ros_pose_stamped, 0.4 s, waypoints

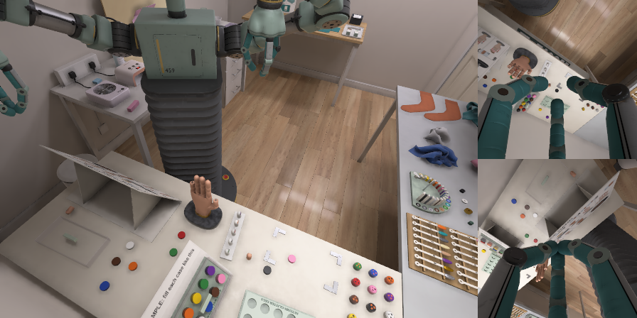R 519 -322 513, 0 0 -100, -96 29 0, 0, tips 0 -7 146, 7 5 146, -7 5 147. L 376 252 539, 0 0 -100, -57 82 0, 27, tips 0 22 147, 19 -11 147, -19 -11 146. Base. Camera 998 110 844, -67 11 -73, 10 99 6
right_pose: {position: {x: 0.5190, y: -0.3218, z: 0.5134}, orientation: {x: 0.597, y: -0.802, z: 0.001, w: 0.000}}
right_gripper: {position: 0.0002}
right_thumb: {thumb_x: 0.0000, thumb_y: -0.0074, thumb_z: 0.1465}
right_index: {index_x: 0.0073, index_y: 0.0045, index_z: 0.1464}
right_middle: {middle_x: -0.0068, middle_y: 0.0049, middle_z: 0.1468}
left_pose: {position: {x: 0.3756, y: 0.2521, z: 0.5389}, orientation: {x: 0.301, y: -0.954, z: 0.001, w: 0.002}}
left_gripper: {position: 0.0275}
left_thumb: {thumb_x: 0.0000, thumb_y: 0.0221, thumb_z: 0.1468}
left_index: {index_x: 0.0186, index_y: -0.0109, index_z: 0.1466}
left_middle: {middle_x: -0.0186, middle_y: -0.0110, middle_z: 0.1465}
base: {forward: 0.0000, left: 0.0000, turn_left: 0.000}

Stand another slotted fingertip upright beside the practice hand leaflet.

right_pose: {position: {x: 0.4997, y: -0.3666, z: 0.4046}, orientation: {x: 0.498, y: -0.867, z: 0.000, w: 0.001}}
right_gripper: {position: 0.0316}
right_thumb: {thumb_x: 0.0000, thumb_y: -0.0244, thumb_z: 0.1465}
right_index: {index_x: 0.0193, index_y: 0.0115, index_z: 0.1464}
right_middle: {middle_x: -0.0198, middle_y: 0.0128, middle_z: 0.1467}
left_pose: {position: {x: 0.3756, y: 0.2504, z: 0.5394}, orientation: {x: 0.301, y: -0.954, z: 0.000, w: 0.002}}
left_gripper: {position: 0.0280}
left_thumb: {thumb_x: 0.0000, thumb_y: 0.0224, thumb_z: 0.1470}
left_index: {index_x: 0.0187, index_y: -0.0114, index_z: 0.1467}
left_middle: {middle_x: -0.0188, middle_y: -0.0112, middle_z: 0.1466}
base: {forward: 0.0000, left: -0.0001, turn_left: 0.000}
